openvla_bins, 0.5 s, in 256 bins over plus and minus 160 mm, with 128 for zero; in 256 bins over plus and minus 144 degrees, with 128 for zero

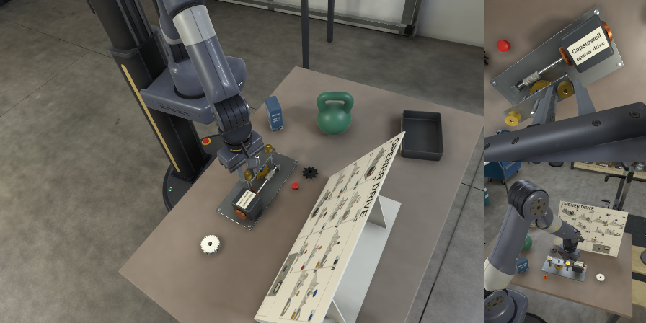R 13 31 912, 17 61 77, -76 58 -29, 29. Base. Camera 1541, -17 -61 -77

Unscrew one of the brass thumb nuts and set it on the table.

128 128 128 128 129 129 3 128 128 128
